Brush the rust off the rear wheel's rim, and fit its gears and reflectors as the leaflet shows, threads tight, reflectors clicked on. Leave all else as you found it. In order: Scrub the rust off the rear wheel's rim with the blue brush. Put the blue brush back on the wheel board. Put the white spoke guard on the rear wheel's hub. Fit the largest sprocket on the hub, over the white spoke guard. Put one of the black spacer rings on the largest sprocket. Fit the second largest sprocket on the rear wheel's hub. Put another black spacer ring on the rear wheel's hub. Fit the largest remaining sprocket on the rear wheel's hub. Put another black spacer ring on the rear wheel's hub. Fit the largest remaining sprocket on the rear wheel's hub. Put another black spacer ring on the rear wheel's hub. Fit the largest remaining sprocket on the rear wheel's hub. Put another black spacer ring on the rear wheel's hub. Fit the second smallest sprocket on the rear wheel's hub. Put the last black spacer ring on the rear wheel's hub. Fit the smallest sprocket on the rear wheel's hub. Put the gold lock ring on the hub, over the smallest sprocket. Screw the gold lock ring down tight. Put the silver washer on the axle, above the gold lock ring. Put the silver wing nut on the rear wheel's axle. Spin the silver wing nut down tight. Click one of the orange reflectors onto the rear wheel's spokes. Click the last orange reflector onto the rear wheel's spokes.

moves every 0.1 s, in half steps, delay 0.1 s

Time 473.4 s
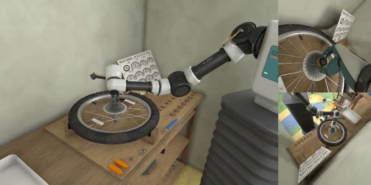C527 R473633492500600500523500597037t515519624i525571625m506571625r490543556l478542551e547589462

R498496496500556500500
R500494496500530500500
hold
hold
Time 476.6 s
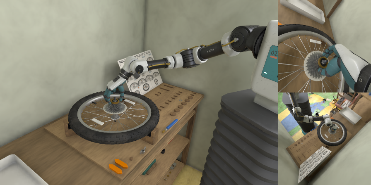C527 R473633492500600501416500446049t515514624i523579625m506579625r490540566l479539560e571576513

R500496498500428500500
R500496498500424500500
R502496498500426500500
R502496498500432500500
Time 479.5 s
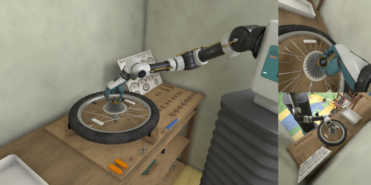C527 R473633492500600499400500493037t512520624i524572625m506572625r490541557l479541551e577584510

R500496498502600500500
R500496498502604500500
R500496496502604500500
R500498496502606498500
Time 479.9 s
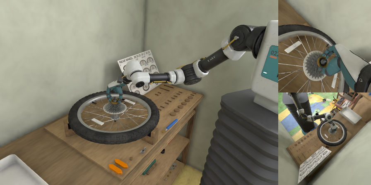C527 R473633492500600499421500561037t515520624i524572625m506571625r490543556l478542551e571599490

R500496496500604498500
R500496496500604498500
R500496496502602498500
R500496496502598498500
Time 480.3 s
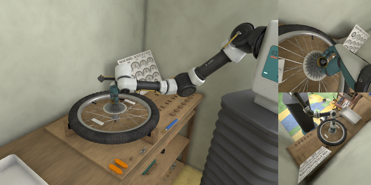C527 R473633492499600499484501599037t515520624i524572625m506571625r490543556l478542551e556597469

R500496496502590498500
R500496496500578498500
R500496496500564498500
R500496496500538498500
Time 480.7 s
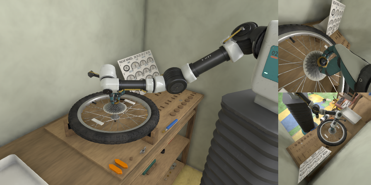C527 R473634492500600500544500590037t514520624i524572625m505571625r490543556l478542551e541582458

hold
hold
R500496496500500500500
hold
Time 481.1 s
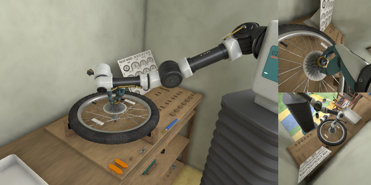C527 R473634492500600500554500584037t514520624i524572625m505572625r490543556l478542551e539579457

hold
Rt504516497i499491499m500492498
Rt501506499i500497499m500497499
Rt500499500i500501500m500501500
Rt500497500i500503500m500503500
Rt501495500i500505500m500505500
Rt501495500i500505500m501506500r500498504l500499503
Rt501497500r500499504
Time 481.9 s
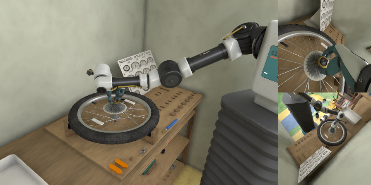C527 R473634492500600500554500584046t514516624i524576625m505577625r490543556l478542551e539578457

R506494498t501500500i500501500m501502500r500498507l501498506
R506494500500496500500l500499503
R506494500500474500500m500499500r500500504
R504496498500452500500r500500502l500500502
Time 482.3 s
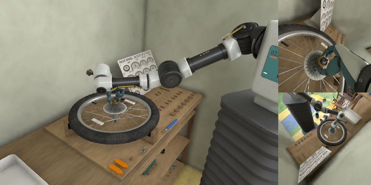C527 R472633492500600500551500586049t515515624i524579625m506580625r490541563l478540556e541582458

R506498498500432500500r500500502
R504496500500416500500
R504496500500406500500r500500502l500500502
R502494498500400502500
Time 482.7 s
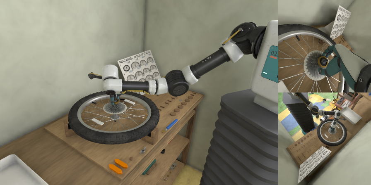C527 R473634492501600500500500600049t515515624i524579625m506579625r490541565l478539558e555596468

R502496496500398502500l501500501
R502496498500398500500
R502496498498396500500
R502496498498396500500
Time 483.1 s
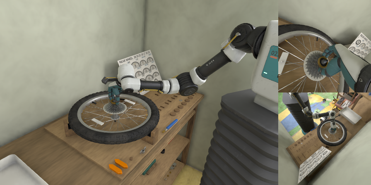C527 R473634492501600501432500574049t515515624i524579625m506579625r490541566l479539559e570599489

R502496498498398500500
R502496498498398500500
R502494498498406500500
R500494498496418502500
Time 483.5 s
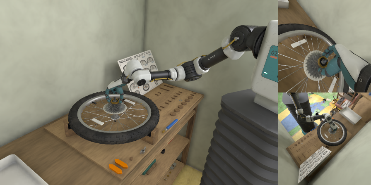C527 R473634491501600502400501508049t515515624i524579625m506579625r490541566l479539559e576585509

R500494500496426502500
R500496502498432500500
R500496502500432500500
R498494500498432500500
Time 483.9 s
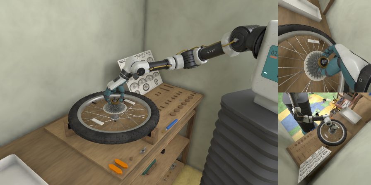C527 R474634491500600501411501455049t515515624i524579625m506579625r490541566l479539559e573577514

R500494500498430500500
R500496500500428500500
R502496500500424500500
R502496498500426500500
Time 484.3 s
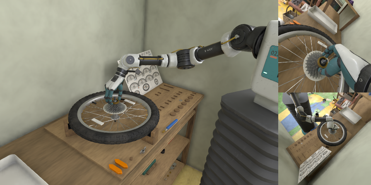C527 R473634492500600500444500417049t515515624i524579625m506579625r490541566l479539559e562578504

R502496496500434500500
R504496494500452500500
hold
hold
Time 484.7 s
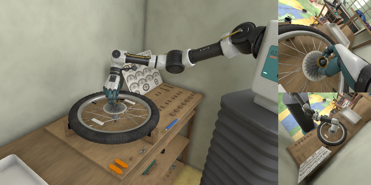C527 R473634491500600499482499402049t515514624i524579625m506579625r490541566l479539559e549575493

R508494502502500500500i500499500m500499500
R506496500i500495500m500495500
Rm500495500
Ri500495500m500495500
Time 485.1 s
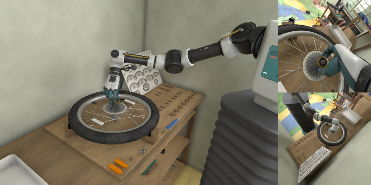C527 R473634492500600500483500401046t515515624i524576625m506576625r490541566l479539559e549575492

Ri500495500m500495500
Rt500505500i500499500m500498500r500500499
Rt500513498i499496499m500496498r500500497l500500498
Rt501521497i499492498m500492497
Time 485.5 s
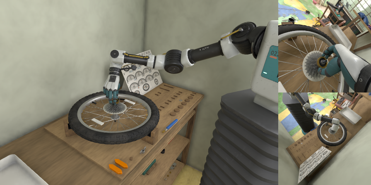C527 R473634491500600500483500401041t515516624i524572625m506572625r490541566l479539559e549575492

Rt501522496i499490498m500490497r500500497l500500497
R504494498500516500500t502522496i499489498m500489497r500500497
R504494498500540500500r500500497l501501498
R504494500500560500500r500500497l501501498
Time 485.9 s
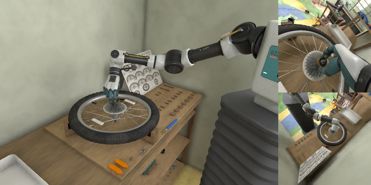C527 R473634492500600500475500403038t515518624i524571625m507571625r490541562l479540556e555577498

R504496500500570500500r500500497l500501498
R504496498500574502500
R504496498500574502500r500501497l500500498
R504496496500572500500
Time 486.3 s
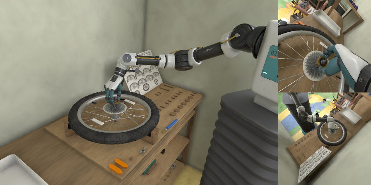C527 R473634492500600501431500427037t514519624i524571625m507571625r490541559l479541554e569577511

R502496496500570500500t504521495m499488496l500501498
R502496496500568502500r499501498
R502496496500570502500
R502496496500572500500
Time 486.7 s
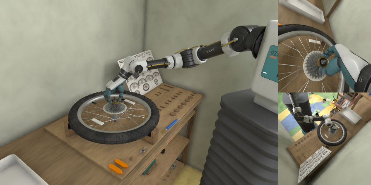C527 R473634492500600500405500470037t513519624i524571625m506572625r490542556l478542551e576579514

R502496498500582500500
R502496498502594500500
R502496496502602500500
R500496496502604500500
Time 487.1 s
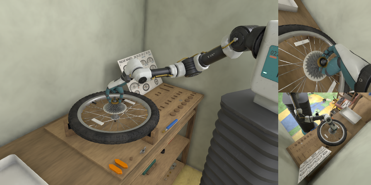C527 R473634492500600500405500531037t514519624i524571625m506572625r490542556l478542551e575593501

R500496496500606498500
R502496496500604498500
R502496496502604498500
R500496496502604498500t505521495r500501500
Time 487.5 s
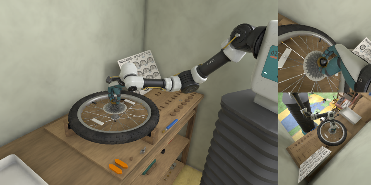C527 R473634492499600499452501588037t514519624i524571625m506571625r490542556l478542551e563600477

R500496496502602498500
R500496496500598498500
R500496496500588498500
R500496496500576498500
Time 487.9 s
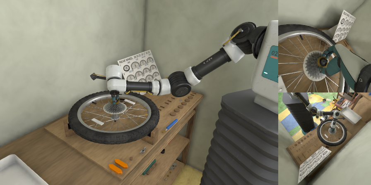C527 R473634492500600500521501598037t515519624i524571625m506571625r490543556l478542551e547589462

R500494496500560498500
R500494496500532500500
hold
R502494496500502500500
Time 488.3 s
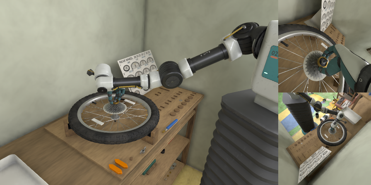C527 R473634492500600500554500584037t514519624i524571625m506571625r490543556l478542551e539579458

hold
hold
Rt503514498i499493499m500492498
Rt501503500i500498500m500498500
R500496496t500498500i500501500m500501500
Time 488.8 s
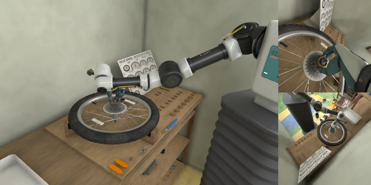C527 R473634492500600500554500584038t515519624i524571626m506572625r490543556l478542551e539579457

Rt500497500i500503500m500503500
Rt500495500i500507500m500506500r500500501l500500501
Ri500507500m500506500r500499502l501498503
Rt500499500i500504500r500498506l500499503
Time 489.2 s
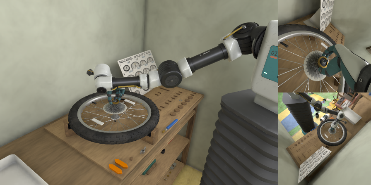C527 R473634492500600500554500584047t515515624i524576626m506577626r490543557l478542552e539579457

Rr500499504l501498505
R506494498500492500500m501500500
R504494498500470500500r500500502l500500503
R504496500500446500500r500500502l500500502
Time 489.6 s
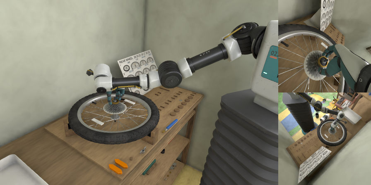C527 R473634492500600500550500587050t515514624i524579626m506579626r490541561l479539557e542583458

R504496500500428500500r500500502l500500502
R504496500500414500500r500500502
R504496498500406500500r500500502
R504496498500400502500l501500501
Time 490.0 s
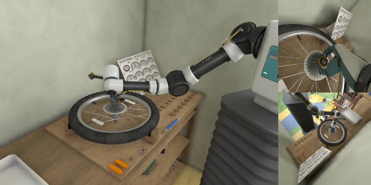C527 R473634492501600500497500600050t515515624i524579626m507579626r490541564l478539559e556597469

R502496498500398502500r500499501
R502496498500398500500r500499501
R502496498498398500500
R502496498498398500500
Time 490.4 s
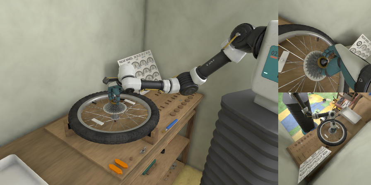C527 R473634492501600501430500571049t515515624i524579626m507579626r490540566l479539560e571598490

R502496496498398500500
R502496496498396500500
R502494498498406502500
R500494500496422502500
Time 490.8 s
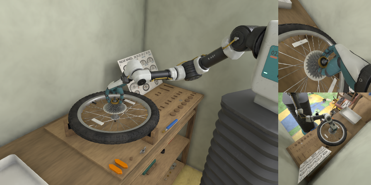C527 R473634491501600502400501504049t515515624i524579626m507579626r490540566l479539560e577584510

R500494502496430500500
R498494502498430500500
R498496502500432500500
R500496500500432500500
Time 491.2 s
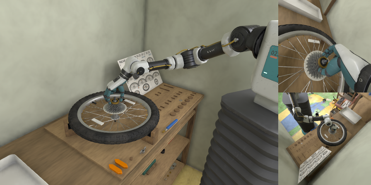C527 R473634491500600501412500453049t515515624i524579626m507579626r490540566l479539560e572577513

R502494500498430500500
R502494500498426500500
R500496498500424500500
R500496498500428500500
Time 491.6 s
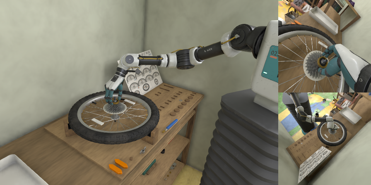C527 R473634492500600500447500415049t515515624i524579626m507579626r490540566l479539560e561578504

R502496496500436500500
R506496496500458500500
R506496496502482500500
hold
